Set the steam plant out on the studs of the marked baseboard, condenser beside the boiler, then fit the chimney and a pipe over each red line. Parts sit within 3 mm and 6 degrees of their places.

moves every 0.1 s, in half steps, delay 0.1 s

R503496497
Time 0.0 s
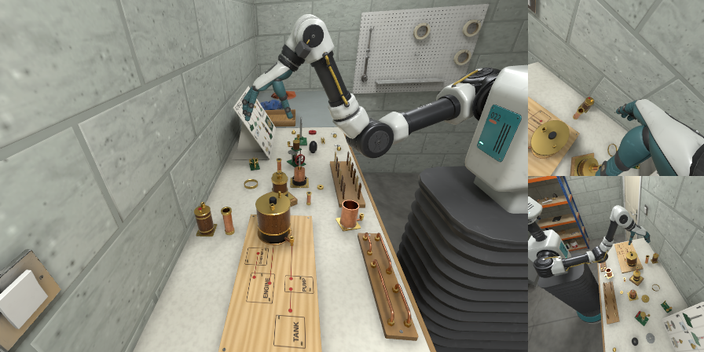C531 R496558426500600500400500506096t515488623i521606624m504606625r487607622l472604602e564572414

R503490497
R503476497e501480502
R503458497e502462501
R503442497e503444503
R503440497e503444503
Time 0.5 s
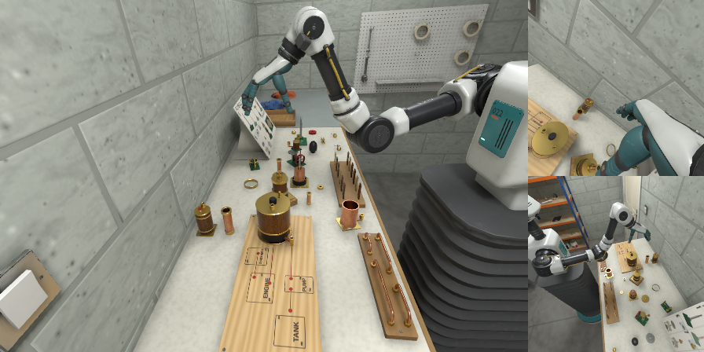C531 R496551426500600500400500506096t515488623i521606624m504606625r487607622l472604602e564566414

R501450498e503452503
R499458498e503458503
R499460498e502460501
R501464498e504464501
R503476497e506476498
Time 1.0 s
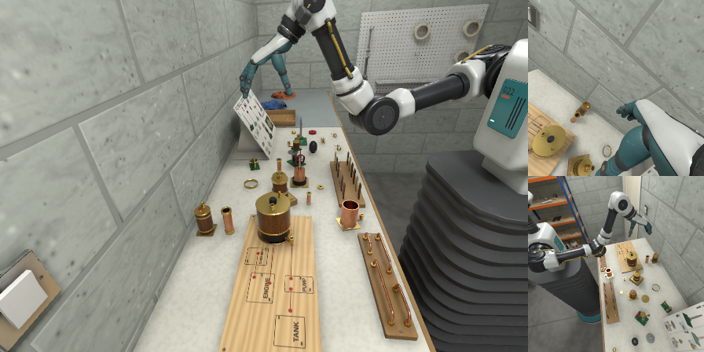C531 R496540426500600500400500506096t515488623i521606624m504606625r487607622l472604602e565554415

hold
hold
hold
hold
hold
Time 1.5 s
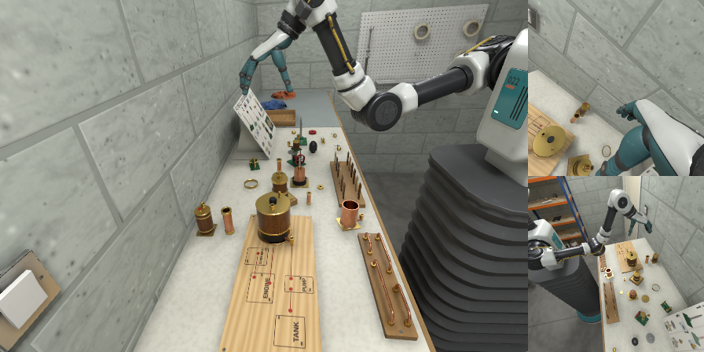C531 R496540426500600500400500506096t515488623i521606624m504606625r487607622l472604602e565553414

hold
Rr500497501
Ri501500500m501500500r500476499l501488505
Ri502500500m502500500r501442481l505457504
Ri502500500r502441455l507438480
Rr503464451l505451456
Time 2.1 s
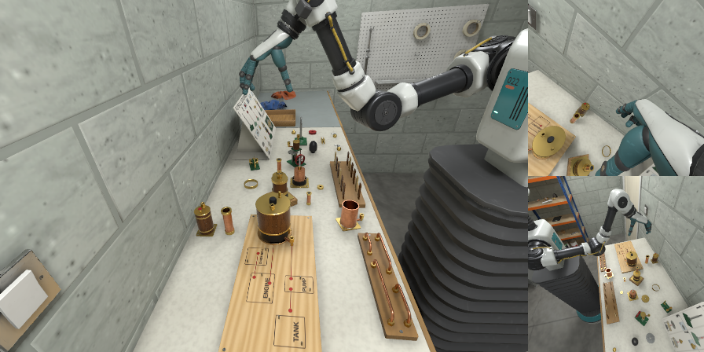C531 R496539426500600500400500506096t515488623i523605624m505606625r488561612l475573609e565553414

Rl503479459
hold
Rl500502493
R501500504t500508501i500489501m500492500r500501495l500501495
R502512520501496502500t500512501i500485501m500488500
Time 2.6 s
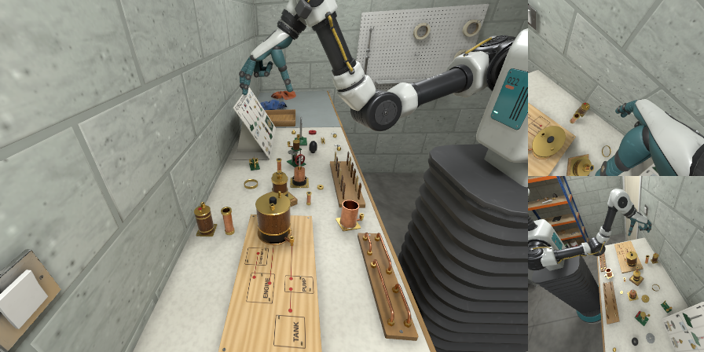C531 R496539426500600500400500506096t515488623i523605624m506606625r490540570l479539562e565553415

R501526539501492504500t500514501i501487500m500488500r500500497
R503542562501488504500t500512500i501489500m500488500
R508550577501486502500t500513500i500488500m500488500
R515558587502484499500t500512500i500495500m500488500
R520562590501482498500t500505500i500495500m501495500
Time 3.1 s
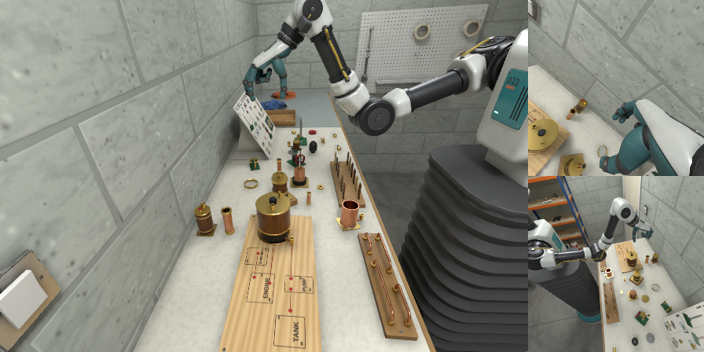C531 R496549439498600500400498498060t515509624i524582625m506586625r490540566l479539559e567564428

R524562589503482495500t500503500m501495500
R528562588502482493500t500504500i500496500
R530560589504482493500t500499500i500499500m500499500
R532560589505482494500t500507499i500496499m499496499r500500499
R533560590503482495500t499500500i500501500m500499500r500501500
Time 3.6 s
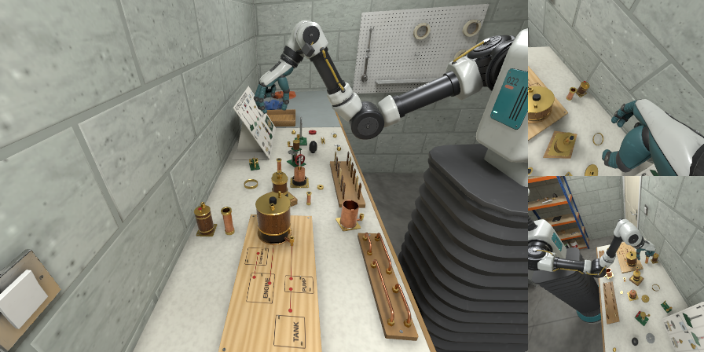C531 R502564462503600503402503483050t515514624i524578625m507579625r490540566l479539559e575574451

R534560588502482493500t500499500i500501500r500501500
R535560590502484493500t500497500r500500501
R534560588501484496500m500501500
R535560590499482496500
R536560589499482498500
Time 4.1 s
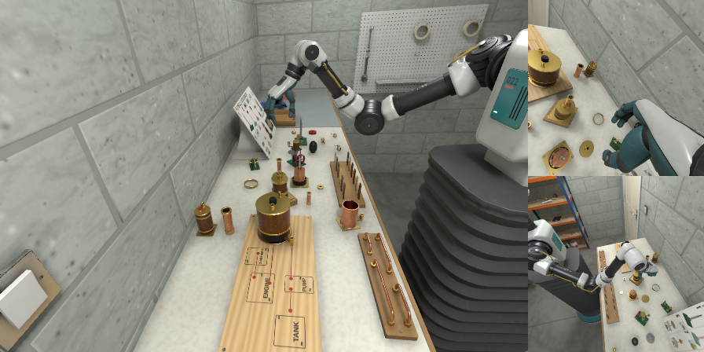C531 R510580484507600505405508468049t515515624i524579625m507579625r490540567l479539559e589578474

R540560588498482499500
R542562586496484501500
R543564583495484504500
R544564579495486506500
R542560571496488507500
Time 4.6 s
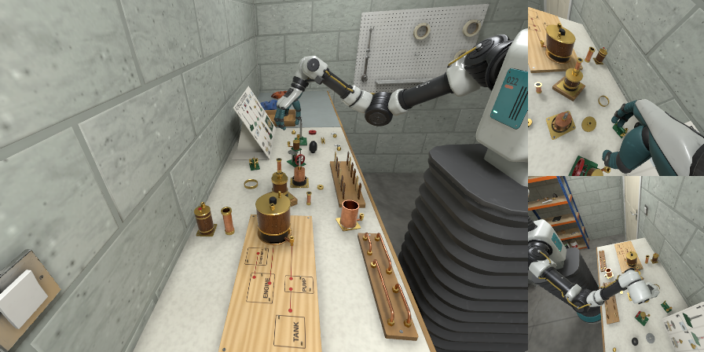C531 R519596506506600503411507455050t515514624i524579625m507579625r490540567l479539559e606577491

R536550560496492509500
R530540545496494509500
R522530531498496507500
R513516515
hold
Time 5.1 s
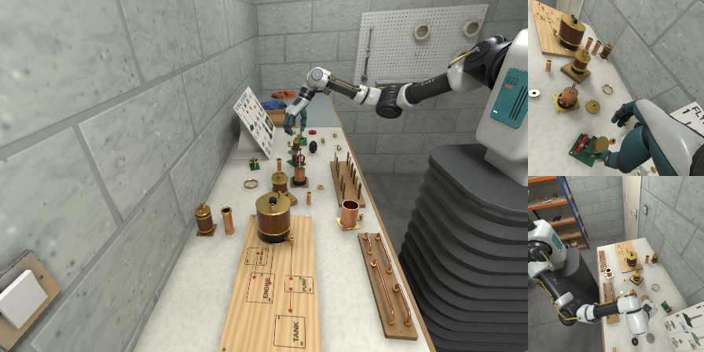C531 R526608518500600500414500449050t515514624i524579625m507579625r490540567l479539559e615575497

hold
hold
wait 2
R501494496
R503492495
R502492493
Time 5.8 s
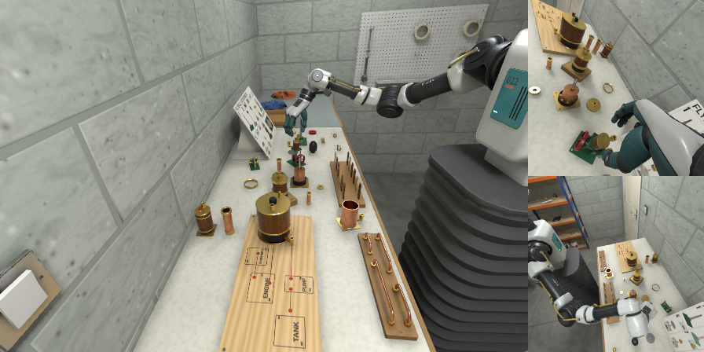C531 R526608518500600500414500449050t515514624i524579625m507579625r490540567l479539559e615575497

hold
hold
hold
R504510499t500503500i500499500m500499500r500500499
R504524499t501510499i499495500m500495499r500500498l500501499
R504538499t500505500i500498500m500498500r500500499l500501500
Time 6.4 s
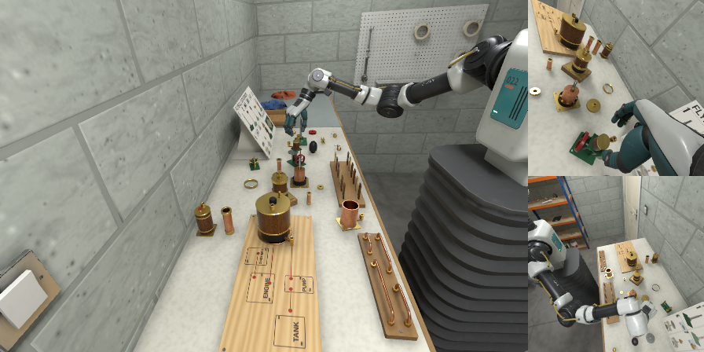C531 R527609518500600500414500449048t515516624i524578625m507578625r490540566l479539559e616575497

R501542498500502500500t501511499i500494500m500494499r500500498l500500498
R501542498t500496501i500501500m500501501r500500501l500500501
R501538498
R501528498i500503500
R501520498m500501500
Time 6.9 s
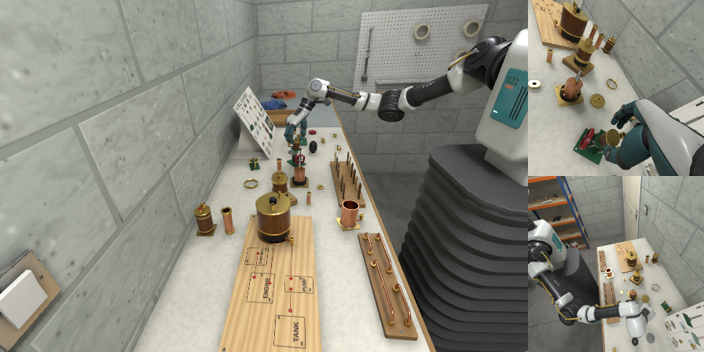C531 R527619518500600500413500450043t515519625i523576625m507576626r490540566l478539559e616579494

hold
R503502497
hold
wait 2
Rt500506500i500495500m500494500
hold
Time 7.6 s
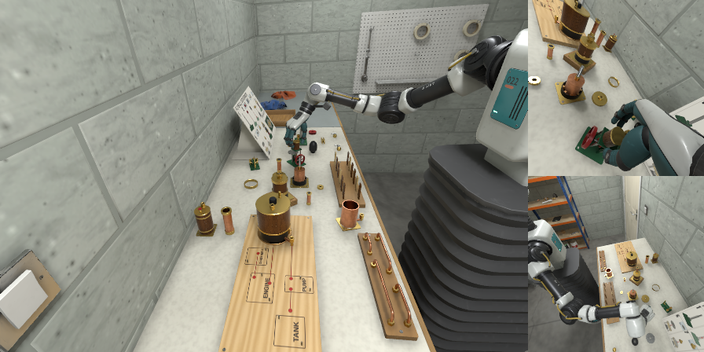C531 R527622518500600500413500450044t515517625i524576625m507576626r490540566l478539560e616579494

Rt500506500i500495500m500494500
Rt500505500i500495500m500494500
Rt500505500i500495500m500494500
Rt500505500i500495500m500494500
Rt500502500i500495500m500499499
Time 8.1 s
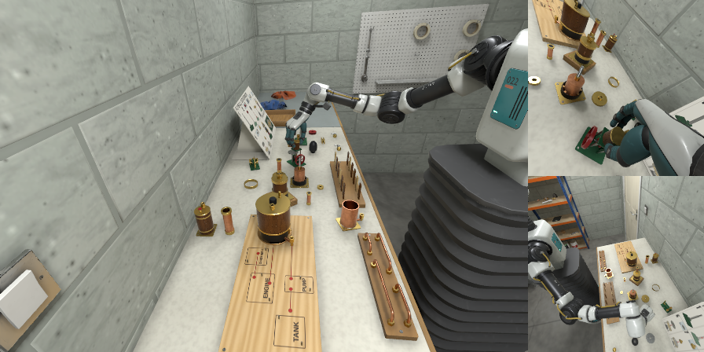C531 R527622518500600500413500450027t515526625i524568625m507568626r490540566l478539560e616579494

Rt500500499i500495500
Ri500495500
Rt500503500i500499500
Rt500511498i499497499m499495499r500500499l501500499
Rt501520495i499493497m499491497r500500497l501500497
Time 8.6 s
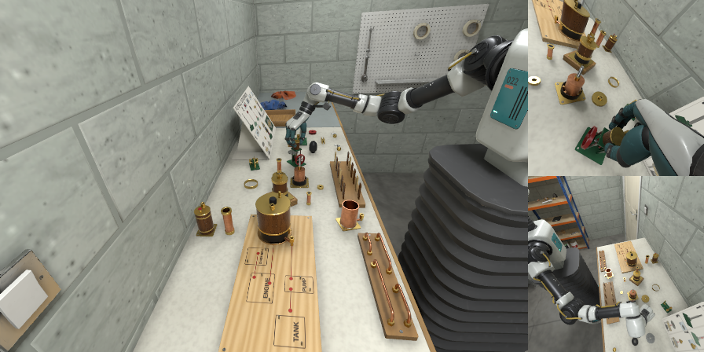C531 R527622518500600500413500450024t515527625i524563626m506567625r490540566l479539559e616579494

Rt502525492i498489496m499488496
Rt502523492r500500497l501500497
Rr500500497l500500498
Rr500500497l500500498
Rr500500497l500500498
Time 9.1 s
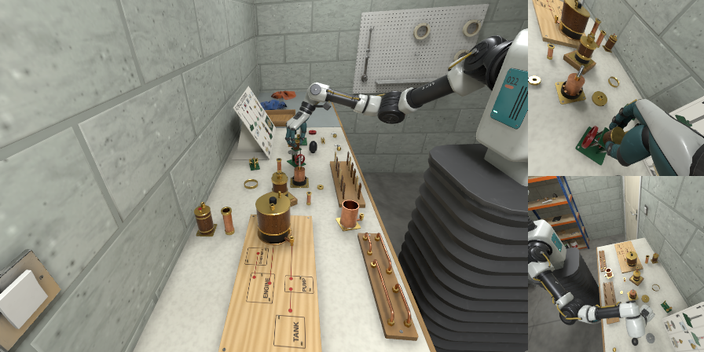C531 R527622518500600500413500450021t516529624i523562625m505567625r490540561l479540555e616579494

hold
Rr500501497l500501498
R501492498
R501472498
R499448498t501522493r499501499l500501498
R496418493
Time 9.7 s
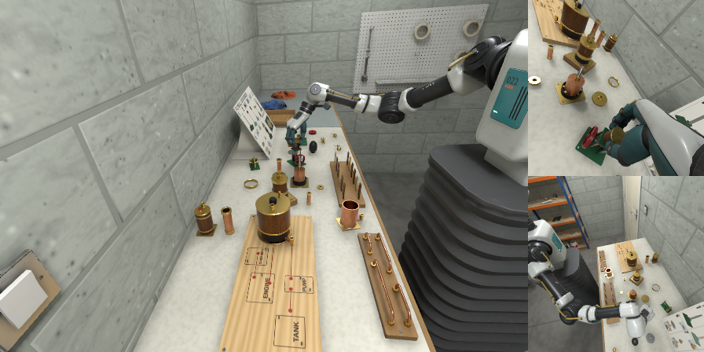C531 R527620518500600500413500450021t516529624i523563625m505567626r491541558l479541552e616578495

R489404484500504500500
R466406456500516500500t501522493m500488495r500501499
R441416432500532500500
R422430410498544501500
R417434408500552500500
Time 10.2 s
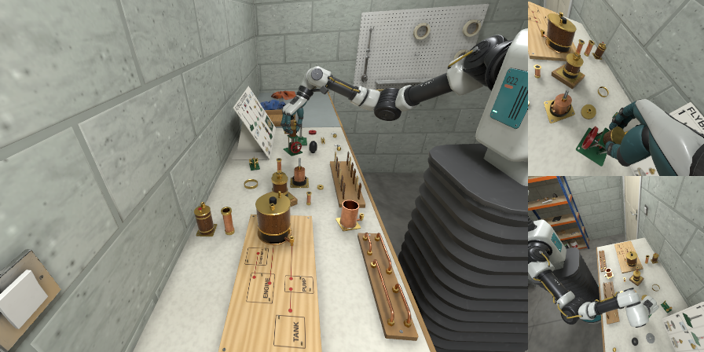C531 R518601510500600500407500463021t515529624i523562625m505567625r490542556l478541551e607579490

R417440409501554502500
R421442415501556502500
R423444416501556502500
R425444415500558500500
R424444412502556499500
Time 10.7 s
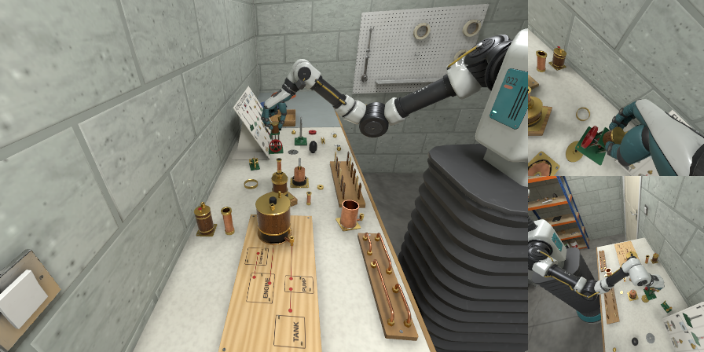C531 R498588489499600499400499507021t515529624i523562625m505567625r490542556l478541551e584581463

R422446410502554499500
R425450415502546499500
R432458424502540499500
R447474438502530501500
R461488453502520501500
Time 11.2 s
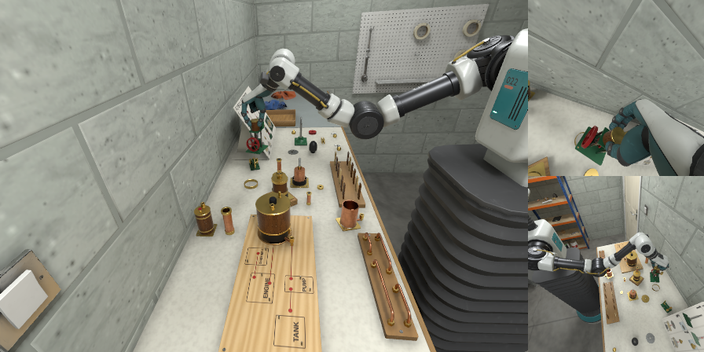C531 R480577470500600499411500546021t515529624i523562625m505567625r490542556l478541551e568567439

R480496475501510502500
hold
Rt500522493r500501499
hold
hold
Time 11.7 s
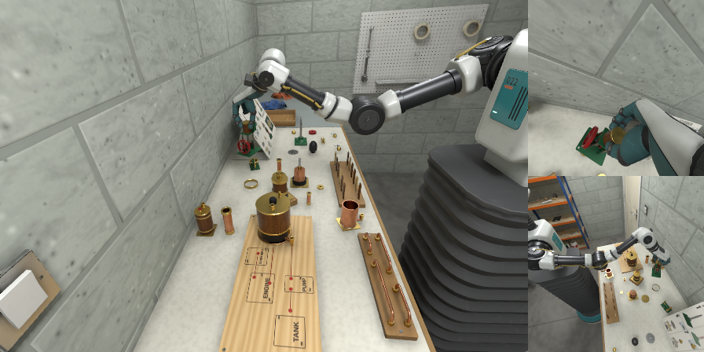C531 R476577466499600500414499552021t515529624i523562625m505567625r490543556l478541551e567564436

B499502504
B495507514
B490514529
R505490488502500499500 B485521545
B480527558
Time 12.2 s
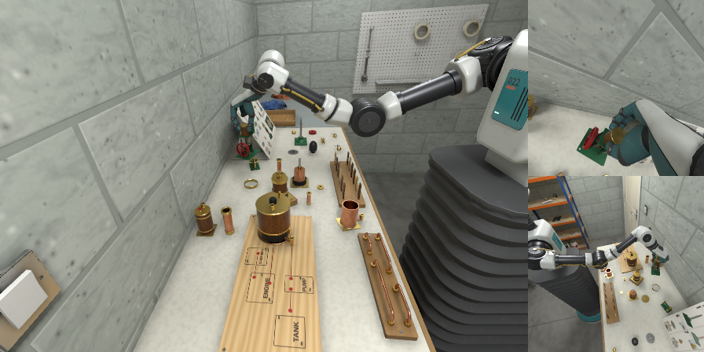C531 R474578454499600499412500547021t514529624i523562625m505567625r490543556l478541551e567565425

R506490491 B476532568
B473535573
B473536576
B474534573
B476531568
